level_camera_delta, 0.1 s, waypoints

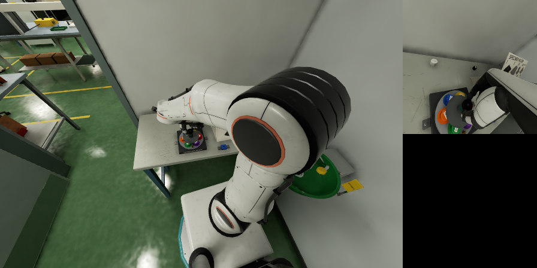R -64 608 496, 0 100 0, 56 0 83, 17, tips 21 39 177, 22 93 179, 9 61 105, -14 57 94, -31 55 84. Base. Head -16 52. Camera 717, 0 79 61, 100 0 0

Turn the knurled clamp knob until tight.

R499500500500500499496t500503499i500496500m500500500r500500500l500500500 B500499499 E501500
